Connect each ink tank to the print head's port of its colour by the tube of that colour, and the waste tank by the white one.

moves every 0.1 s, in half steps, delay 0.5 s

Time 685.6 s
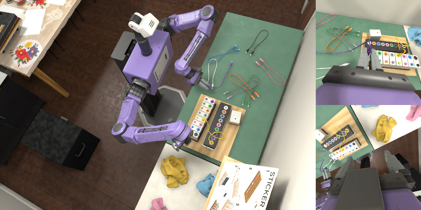C567 R479820326500600500430500428094e403799336 L514867416572557460451501413011e523799496

L501508499
hold
hold
hold
hold
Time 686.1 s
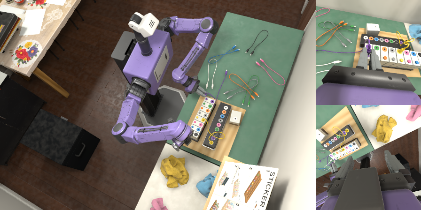C567 R479820326500600500430500428094e403799336 L513876413572556460451500413011e523804489

hold
L519500488
L539500475499500499500
L554502467
L557504467
L544512473499500499500
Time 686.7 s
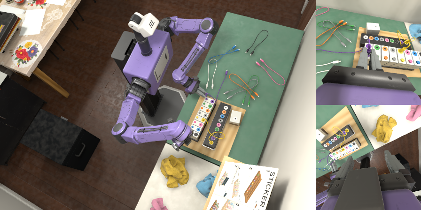C567 R479820326500600500430500428094e403799336 L513877413572556460451500413011e523804489

L529518481
L515522489
L506520495
L501518499
L501514501
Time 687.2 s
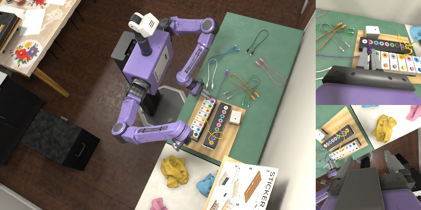C567 R479820326500600500430500428094e403799336 L522878408573556459451500413011e524807491

L501514501
L501514501
L500516500
L500516500501498501500
L500514500
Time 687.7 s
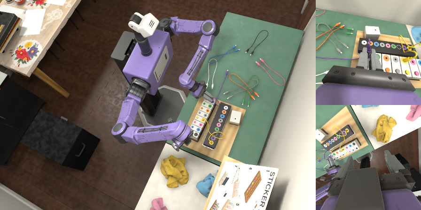C567 R479820326500600500430500428094e403799336 L523881407573555459451500413011e525809489

hold
hold
hold
L501522501503502506500
L501532501
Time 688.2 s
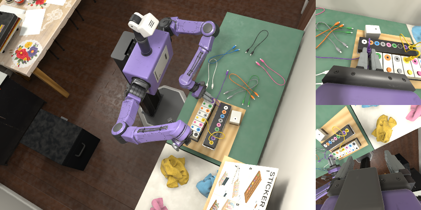C567 R479820326500600500430500428094e403799336 L523883407573555459452500413011e525810488

L501538501504500507500
L501538501
L501532501
hold
hold
hold
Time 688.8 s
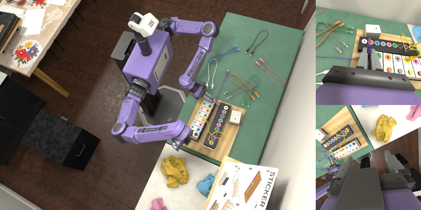C567 R479820326500600500430500428094e403799336 L523884407573555459451499413011e525812488

hold
L501526501
L500514503503500506500
L500502503503500503500
L500498503
L500496503501500501500
L500494503
hold
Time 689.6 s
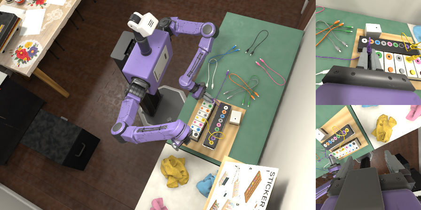C567 R479820326500600500430500428094e403799336 L523885407573554459452500412011e525812488

hold
hold
L499494501499500499510
hold
L499498501
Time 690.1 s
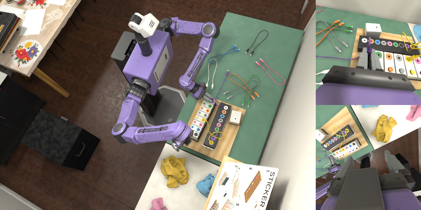C567 R479820326500600500430500428094e403799336 L523885407573555459451500413011e525812488

hold
L494494503
L481482512
L467468520
L458458525
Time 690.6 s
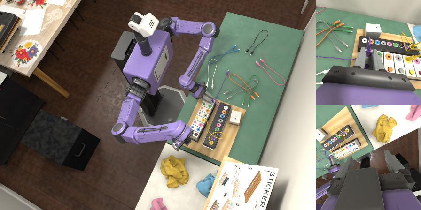C567 R479820326500600500430500428094e403799336 L523884407573555459451500413021e525811488

L459458524
L467466520
L477478513
hold
hold
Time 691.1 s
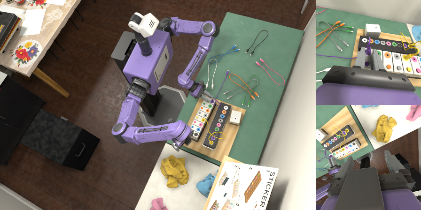C567 R479820326500600500430500428094e403799336 L519880409573555459451499413021e524808489

L499498501
hold
hold
hold
hold
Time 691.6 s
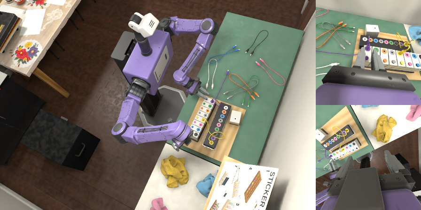C567 R479820326500600500430500428094e403799336 L515877411573555459451500413021e523805489

L500476500500500500503
L500452500
L500422500
L499404501
L499400501
L499410501
L500436500
hold
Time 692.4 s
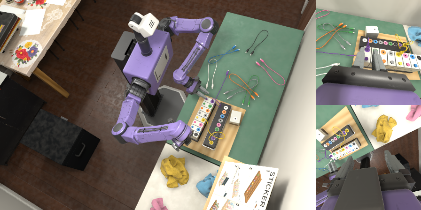C567 R479820326500600500430500428094e403799336 L515870411573555459451500413024e523802491

hold
hold
hold
hold
B500500497
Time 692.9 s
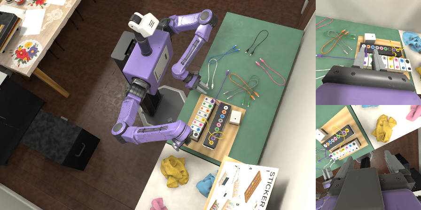C567 R479820326500600500430500428094e403799336 L515856412573555459451500413024e522796497

B500500488
B500500474
R497500500 B500500459
R494500497 L497500497 B500500446
B500500435
B500500427
R497500500 L497500500 B500500421
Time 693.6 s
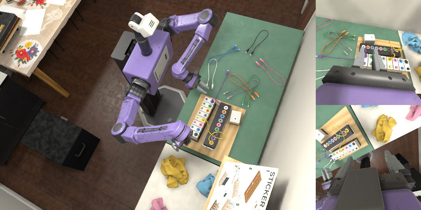C567 R477820325500600500429500430094e400799336 L514856410572555458450500414024e523795494

B500500418
B500500418
B500500420
B500500425
B500500432
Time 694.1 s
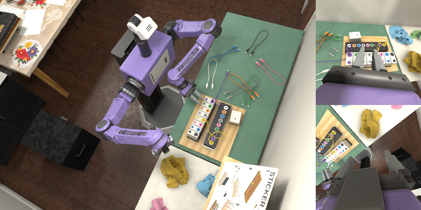C567 R446820316500600500416500446094e371799344 L501856391562555444433500426024e526796470

B500500442
B500500454
B500500467
R504498502 L504500502 B500500482
R506498500
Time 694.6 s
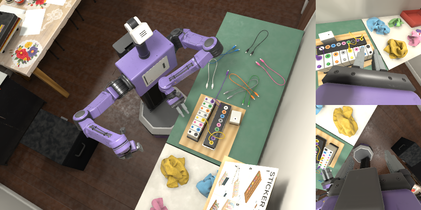C567 R404820314500600500404500471094e340799361 L477856372544555429415500447024e523795441

hold
R506500500
hold
hold
hold
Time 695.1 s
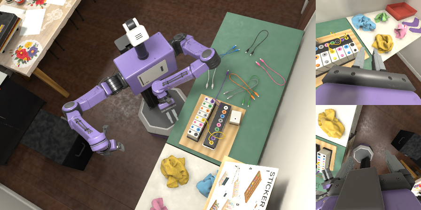C567 R385820317500600500402500483094e330799370 L465856365535555424409500458024e520795431

hold
hold
L520512522506502503500
L538524544514504506500
L558538569531510513500
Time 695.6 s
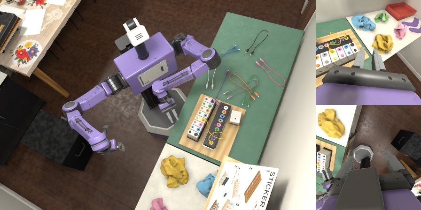C567 R386820317500600500402500483094e330799370 L465856366535555424409500458024e521796431

L569548586547516519500
L574552595560520524500
L575554599567522525500
L575552602571524524500
L575552605573526523500
L579552609573526520500
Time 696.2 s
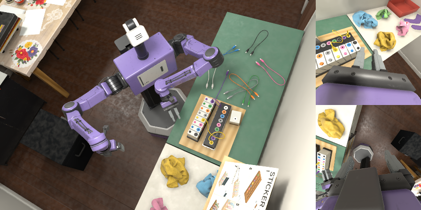C567 R386820317500600500402500483094e330799370 L470859372532562428408500460024e531799438

L584552615574526519500
L591554623574528516500
L599554629574530513500
L605556635570532509500
L612554636566532507500
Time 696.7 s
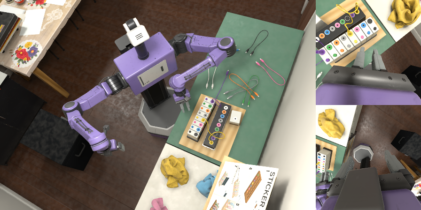C567 R386820317500600500402500483094e330799370 L485869390512590458404501474024e548810462

L615556639559534502500
L619554638554534499500
L620556637545534496500
L620556634538534494500
L621556631531534496500
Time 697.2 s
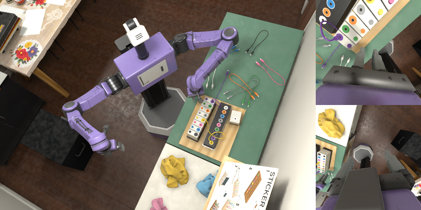C567 R386820317500600500402500483094e330799370 L502879413500600501400500492024e552814480

L622556630524534494500
L621556625519534494500
L617556621514534495500e438604636
L604552610510528496500e430588622
L592544600507522496500e429566598
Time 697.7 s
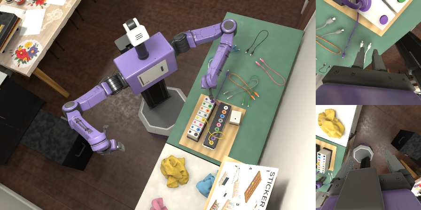C567 R386820317500600500402500483094e330799370 L526891440505595532401500515024e551820499

L573532579507514496500e445538573
L556522557e460526548
L537514537e476514527
L523510522e485510516
Le493504510
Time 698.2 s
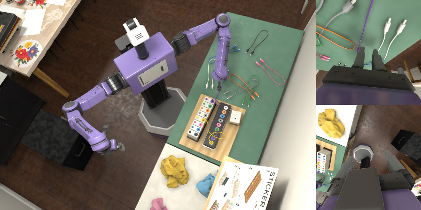C567 R386820317500600500402500483094e330799370 L547901461513592538406499534024e541837523

hold
L503500503
hold
hold
hold
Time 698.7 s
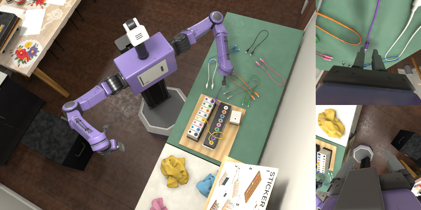C567 R386820317500600500402500483094e330799370 L554904469515591539407499538024e535840529

hold
L501516499509502495500
L503532497519504491500
L506544497527506488500
L509544498529504487500
L507534499522504491500
L504524499
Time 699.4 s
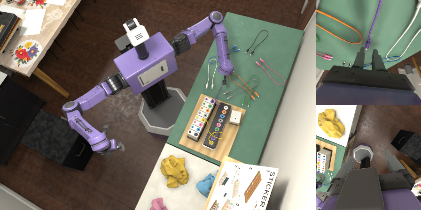C567 R386820317500600500402500483094e330799370 L554904469516591539407500538024e535840529

L501514501
hold
L501508501500500500475
hold
L496508504
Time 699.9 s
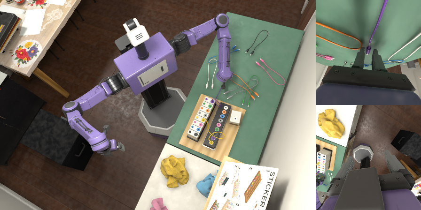C567 R386820317500600500402500483094e330799370 L555911469523582552408500540024e545833517

hold
hold
hold
L496508504500500506500
L496502504
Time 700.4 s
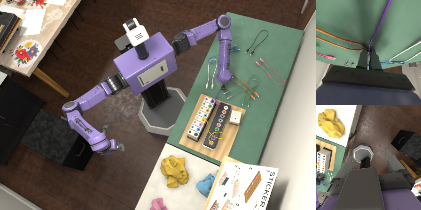C567 R386820317500600500402500483094e330799370 L556912468525581553408502540011e545832516

L496478504
L493446498
L487408477497502506500
L477380448491502505500
L463380412481506509500
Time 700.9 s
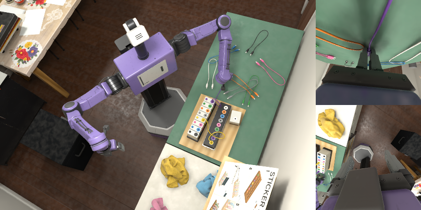C567 R386820317500600500402500483094e330799370 L556912468525581553409502540011e545833516

L450392383474510513500
L441410359467512517500
L435424347462514518500
L432432340460514521500
L427436336459514524500
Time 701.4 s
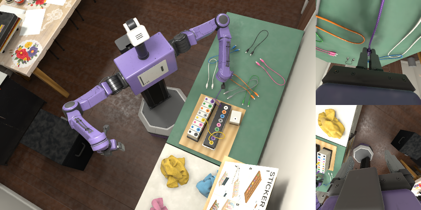C567 R386820317500600500402500483094e330799370 L554899465523583550409500541011e544833518

L426438334459514524500
L425438333461514525500
L425438333459514527500e507466404
L423438331459514527500e504476404
L425436333459514527500
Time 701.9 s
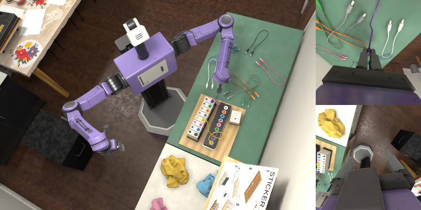C567 R386820317500600500402500483094e330799370 L544884439518593531412501548011e550820502

L425436333461514528500
L423434334461514528500
L423434334462514530500
L423434334462514530500
L423432334462514530500
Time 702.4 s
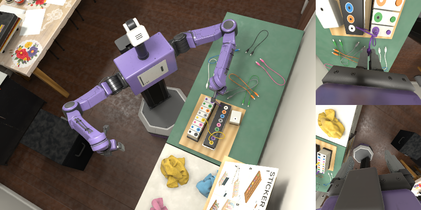C567 R386820317500600500402500483094e330799370 L530872409505600507417500556011e552813484

L423432334463514531500
L425430336463514531500
L426432334463514531500
L432438337465512533500
L462460353465512533500
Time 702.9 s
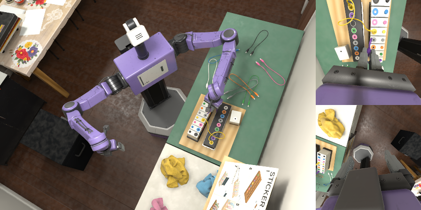C567 R386820317500600500402500483094e330799370 L517861379487598484422500563011e549811465

L499490378466512534500
L545530434466514534500
L581562493468514533500
L603582544469512534500
L613588573469512534500
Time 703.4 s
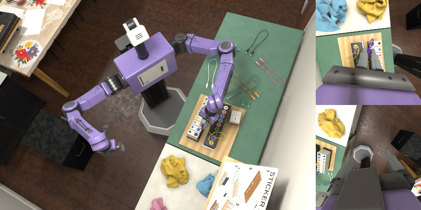C567 R386820317500600500402500483094e330799370 L504849349467588467429499570011e542813446

L613590587470512536500
L610590589472514534500
L604594586475514532500
L596598580478512529500
L573604561482510525500
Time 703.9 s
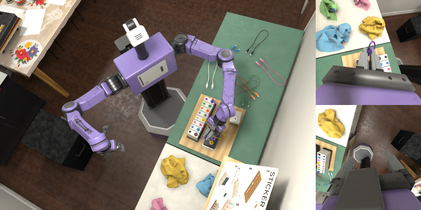C567 R386820317500600500402500483094e330799370 L515857342444568453436500577011e547828452

L544606539488506516500
L516590518493504510500
L500570503
L496546498
L494530497
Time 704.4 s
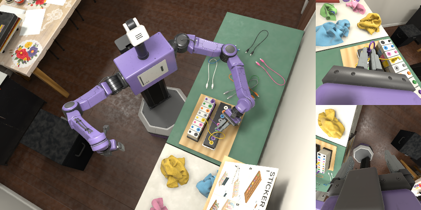C567 R386820317500600500402500483094e330799370 L534875358428548449442500581011e550842466

hold
hold
hold
hold
hold
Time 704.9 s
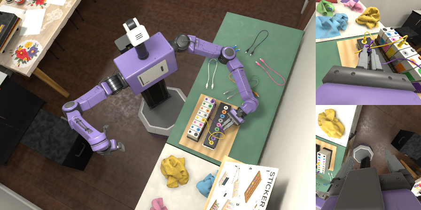C567 R386820317500600500402500483094e330799370 L535887360425543449443500583011e549848465

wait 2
L494492497
L486486491
L466484475499500501500
L446488460497500503500
L431492449496500504500
L429498446494500503500
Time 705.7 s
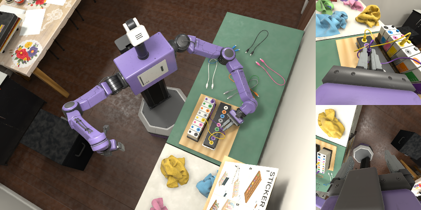C567 R386820317500600500402500483094e330799370 L535889359425543449443500582011e548848465

L445506458
L464516473
L484528488
L494536497499498501500
L499530499
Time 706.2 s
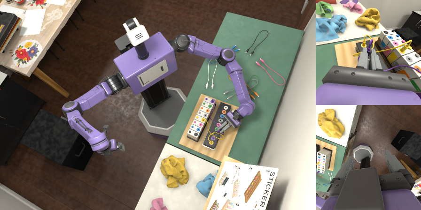C567 R386820317500600500402500483094e330799370 L528887354425541448444501583011e547849461

L500520500
hold
hold
hold
hold
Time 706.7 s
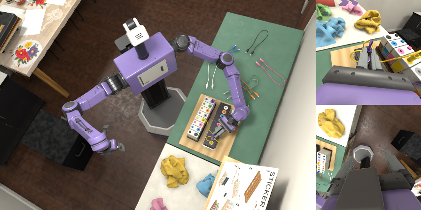C567 R386820317500600500402500483094e330799370 L522891349425540447443502582011e545852458

L500506500
L500510500
L500514500
L500514500
L500514500
L500514500
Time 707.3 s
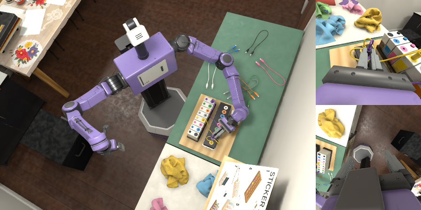C567 R386820317500600500402500483094e330799370 L522893349425540447443502582011e545853458

L500516500501500499500
L500516500
hold
L500514500
hold
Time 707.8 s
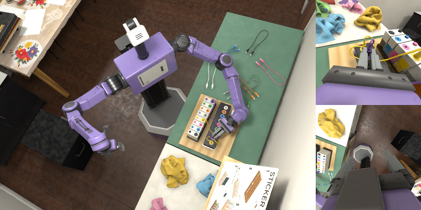C567 R386820317500600500402500483094e330799370 L522895349425539447443502582011e544854458

hold
hold
L500520500504500496500
L500528500
L500534500505500493500
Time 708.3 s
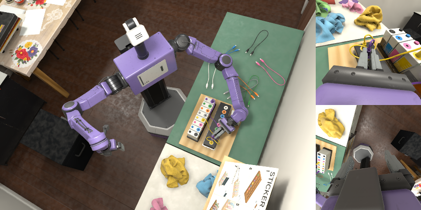C567 R386820317500600500402500483094e330799370 L522896349425539447443502582011e544854457

L500538500
hold
hold
hold
hold
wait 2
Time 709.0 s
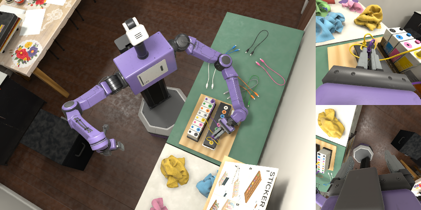C567 R386820318500600500402500483094e330799369 L522897349425539447443503582011e543855457

L503514500504500499500
L503504500503500500500
L503500500
L503496500
L503496500500500500500
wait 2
